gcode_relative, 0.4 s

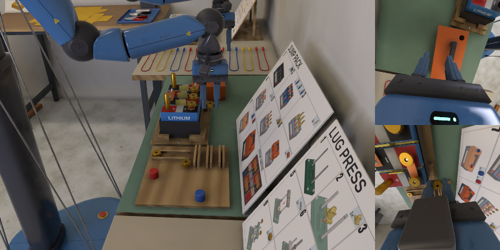R 568 -149 121, 0 0 -100, 100 -2 0, 25. L 636 218 160, -2 -41 -91, -100 4 0, 40. Base. Camera 513 -1028 570, -1 86 -51, 100 -1 -4

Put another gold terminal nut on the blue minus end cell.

T1 G91 G1 X-11.9 Y86.1 Z21.3 A0.0 B-0.1 C35.2 S12.8
